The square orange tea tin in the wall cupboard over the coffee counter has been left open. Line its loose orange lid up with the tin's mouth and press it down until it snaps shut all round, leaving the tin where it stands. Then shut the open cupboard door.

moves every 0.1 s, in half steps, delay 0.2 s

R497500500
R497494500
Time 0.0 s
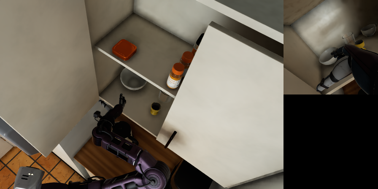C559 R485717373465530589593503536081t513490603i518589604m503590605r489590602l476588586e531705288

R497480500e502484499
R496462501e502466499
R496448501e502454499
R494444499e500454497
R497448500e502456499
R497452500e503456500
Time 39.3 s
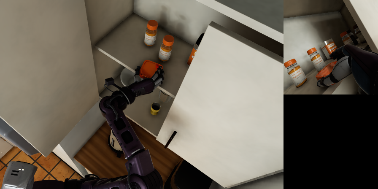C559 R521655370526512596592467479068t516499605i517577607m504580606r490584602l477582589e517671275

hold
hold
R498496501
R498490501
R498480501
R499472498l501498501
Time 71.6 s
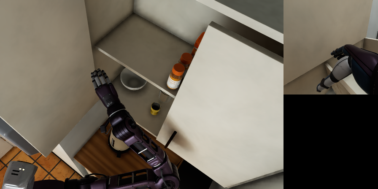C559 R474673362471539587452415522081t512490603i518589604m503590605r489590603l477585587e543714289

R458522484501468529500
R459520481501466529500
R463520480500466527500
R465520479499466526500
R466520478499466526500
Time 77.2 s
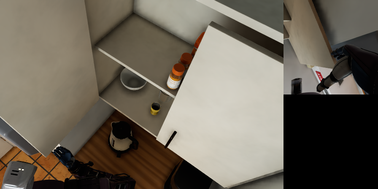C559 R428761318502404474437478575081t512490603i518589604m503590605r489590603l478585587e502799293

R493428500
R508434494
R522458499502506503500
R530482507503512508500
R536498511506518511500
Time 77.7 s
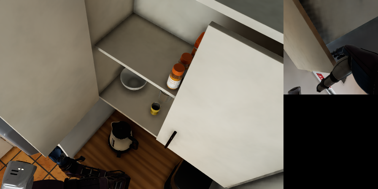C559 R426747319504403477435480573081t512490603i517589604m503590605r489590603l478585587e501799295

R538500511507520512500
R548504514506524515500
R557504520507530520500
R562508524507532520500e505502479
R562508524507532520500e495510466
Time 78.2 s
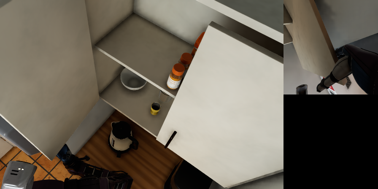C559 R437747322510405470452469582081t512490603i517589604m503590605r489590603l478585587e504798293

R563508521504530519500e487516452
R561506519503528520500e479518448
R559504519500526520500e474516452
R558504522498524521500e474516457
R557500523495520521500e466516458
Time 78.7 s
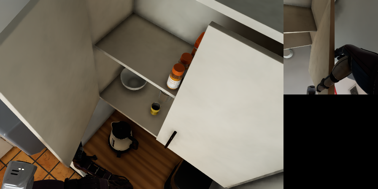C559 R451749327516408464476461589081t512490603i517589604m503590605r489590603l478585587e501801283

R556496526494518522500e459518458
R556492526489514523500e456516460
R555492524489512523500e459514468
R554492522491508524500i501501500e470510480
R553492521491506524500
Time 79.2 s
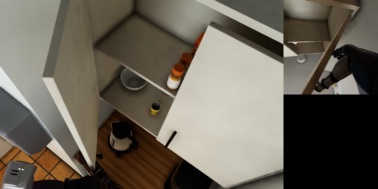C559 R466748333526410465497463593081t512490603i517589604m503590605r489590603l478585587e492805274

R550492520491502524500
R548494522492500523500
R547496523492498523500
R545496524493498520500
R541496525490498517500
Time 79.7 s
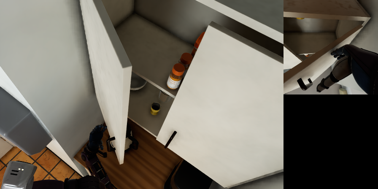C559 R479747338542414469507469595081t512490603i518588604m503590605r489590603l478585587e489806274

R537496527492496516500
R535496527492494516500
R531496525492494513500
R527496523493494510500
R524496522494494509500e516496511
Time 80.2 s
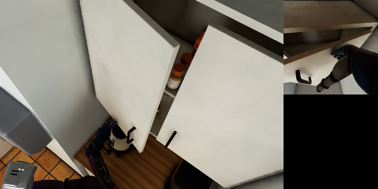C559 R491746345555420477508477597081t512490603i518588604m503590605r489590603l478585587e490806276

R520496520494492509500
R516496518495492506500
hold
R502498503498498501500
hold
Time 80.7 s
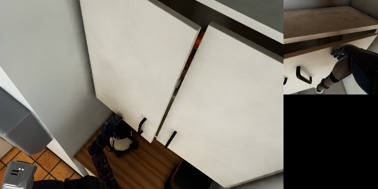C559 R496746349561422483504482598081t512490603i518588604m503590605r489590603l478585587e492805277

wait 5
R498500501
hold
hold
R497500500
hold
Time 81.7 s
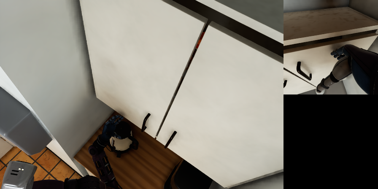C559 R496746350561423484504482598081t512490603i518589604m503590605r489590603l478585587e492805277

R490504490
R479510475
R468518457
R457524442
R455524439
R462522449
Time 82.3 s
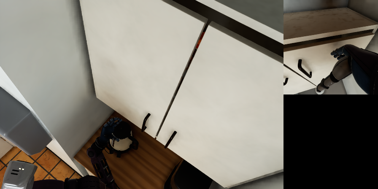C559 R493748344561423484503482598081t512490603i518589604m503590605r489590603l478585587e490805271

R474514465
R487508485
R493502498
hold
hold
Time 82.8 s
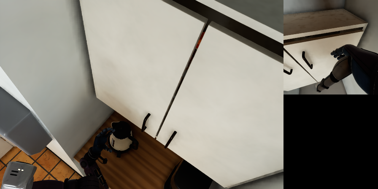C559 R486752335561423484503482598081t512490603i518589604m503590605r489590603l478585587e489805264

hold
hold
hold
hold
hold
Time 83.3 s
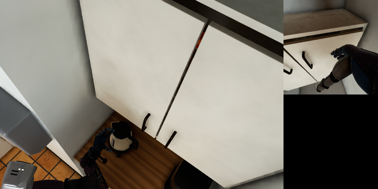C559 R486752335561423484504482598081t512490603i518589604m503590605r489590603l478585587e489805264

hold
hold
hold
hold
hold
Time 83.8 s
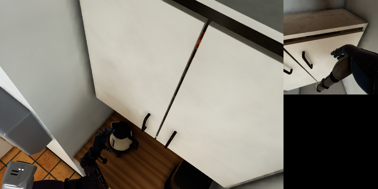C559 R486752335561423484504482598081t512490603i518589604m503590605r489590603l478585587e489805264

done
